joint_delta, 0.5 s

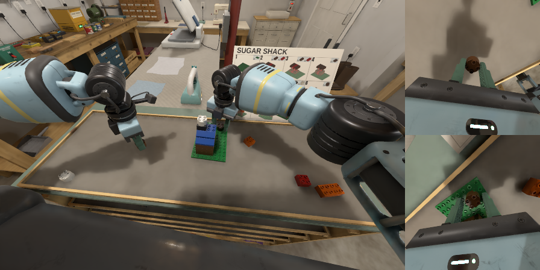R joints 115 -1 -96 52 -87 85 74, 603 10 30, 0 0 -100, -36 -93 0, 44. L joints 124 59 -96 121 -86 89 13, 427 269 81, 0 1 -100, -74 -67 0, 31. Torso joints 417. Base. Head 10 49. Camera 186 14 441, 65 11 -75, 17 -99 0

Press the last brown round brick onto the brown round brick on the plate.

R529536513556512523510539 L513422522443529520526469 B500500500
